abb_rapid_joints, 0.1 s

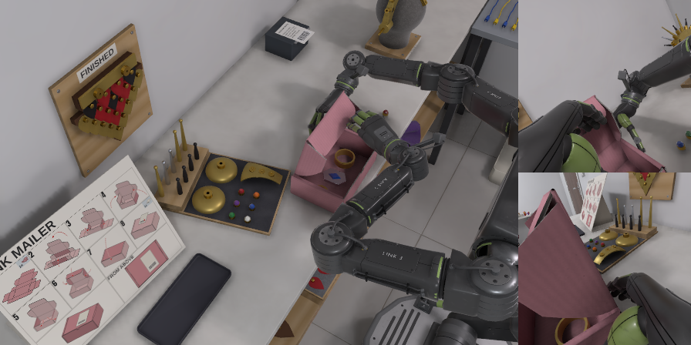R joints 76 34 -83 39 140 -80 -35, 559 -194 54, -52 49 -69, 69 72 -1, 96, tips 15 -10 123, 21 104 125, 4 104 125, -12 104 122, -28 103 103. L joints 78 11 -88 117 9 -75 91, 448 -155 162, 42 -42 -81, -77 30 -56, 76, tips 14 -1 125, 21 -92 125, 4 -92 125, -12 -96 121, -28 -94 108. Torso joints 323. Base. Camera 146 877 1262, 34 -54 -77, -85 -53 0
T_ROB_R: MoveAbsJ [75.6,33.8,-83.2,39.4,140.1,-79.9,-34.9], vmax, fine, tool0;
T_ROB_R: g_MoveTo 96.0;
T_ROB_R: Set_thumb [15.4,-10.2,123.3];
T_ROB_R: Set_index [21.1,103.5,124.7];
T_ROB_R: Set_middle [3.7,103.7,125.1];
T_ROB_R: Set_ring [-12.3,104.5,121.9];
T_ROB_R: Set_little [-27.8,102.5,103.3];
T_ROB_L: MoveAbsJ [77.7,10.7,-87.5,116.7,9.2,-75.1,90.7], vmax, fine, tool0;
T_ROB_L: g_MoveTo 76.1;
T_ROB_L: Set_thumb [14.5,-1.1,124.5];
T_ROB_L: Set_index [20.8,-92.3,125.3];
T_ROB_L: Set_middle [4.4,-92.1,125.2];
T_ROB_L: Set_ring [-12.0,-95.9,121.2];
T_ROB_L: Set_little [-27.5,-93.9,107.5];
Set_torso [322.9];
Set_base [0.0,0.0,0.0];

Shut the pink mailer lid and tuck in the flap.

T_ROB_R: MoveAbsJ [75.6,34.0,-83.1,39.8,140.0,-79.8,-34.7], vmax, fine, tool0;
T_ROB_R: Set_thumb [15.4,-10.4,123.3];
T_ROB_R: Set_index [21.2,103.6,124.6];
T_ROB_R: Set_middle [3.7,103.8,125.1];
T_ROB_R: Set_ring [-12.3,104.0,121.8];
T_ROB_R: Set_little [-27.6,103.6,103.0];
T_ROB_L: MoveAbsJ [71.6,13.6,-90.1,116.9,-0.8,-69.1,94.0], vmax, fine, tool0;
T_ROB_L: g_MoveTo 74.9;
T_ROB_L: Set_thumb [14.5,-2.1,124.5];
T_ROB_L: Set_index [20.9,-92.6,125.4];
T_ROB_L: Set_middle [4.4,-91.8,125.2];
T_ROB_L: Set_ring [-13.0,-90.9,122.2];
T_ROB_L: Set_little [-27.6,-93.5,107.9];
Set_base [0.1,0.0,0.0];
